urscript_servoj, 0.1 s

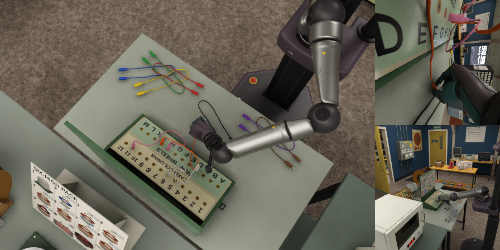R joints -32 98 -65 69 30 63 50, 516 -158 834, -61 -18 -77, 27 -96 1, 0, tips 15 37 124, 16 59 126, 6 44 73, -10 41 64, -21 40 58. Torso joints 792. Base. Camera 910 75 2192, -25 -20 -95, -61 80 -1
servoj([-0.5563, 1.7135, -1.1389, 1.2121, 0.5322, 1.0993, 0.8671])
rq_move(255)
set_thumb([0.015, 0.037, 0.124])
set_index([0.016, 0.059, 0.126])
set_middle([0.006, 0.044, 0.073])
set_ring([-0.010, 0.041, 0.064])
set_little([-0.021, 0.040, 0.058])
set_torso([0.792])
set_base([0.000, 0.000, 0.0000])

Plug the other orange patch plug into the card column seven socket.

servoj([-0.5558, 1.7141, -1.1356, 1.2116, 0.5352, 1.0991, 0.8668])
set_thumb([0.017, 0.053, 0.118])
set_index([0.019, 0.039, 0.118])
set_middle([0.006, 0.044, 0.070])
set_ring([-0.010, 0.041, 0.061])
set_little([-0.020, 0.040, 0.056])
set_base([0.000, 0.000, 0.0001])
